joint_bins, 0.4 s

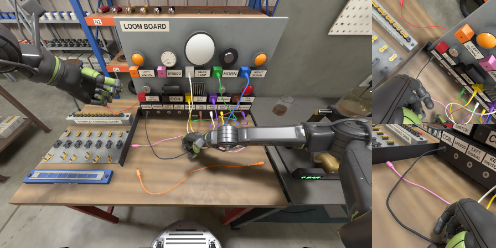R joints 79 39 -105 113 -130 34 -112, 419 -3 12, -20 34 -92, 85 52 1, 7, tips 17 31 106, 18 63 107, 6 43 74, -10 40 66, -21 40 59. L joints 115 72 -89 122 -78 68 -49, 439 179 321, 20 -88 -42, -53 -46 71, 11, tips 17 -28 106, 18 -65 108, 7 -43 74, -10 -41 66, -21 -39 60. Torso joints 431. Base. Head 0 47. Camera 102 1 540, 68 0 -73, 0 -100 0

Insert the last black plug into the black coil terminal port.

126 123 129 124 126 128 129 18 128 127 129 128 129 129 128 128 128 128 128 129 128 128 128 128 128 128 128 128 128 128 30 128 128 128 128 128 128 128 128 128 128 128 128 128 128 128 128 128 128 128 128 128
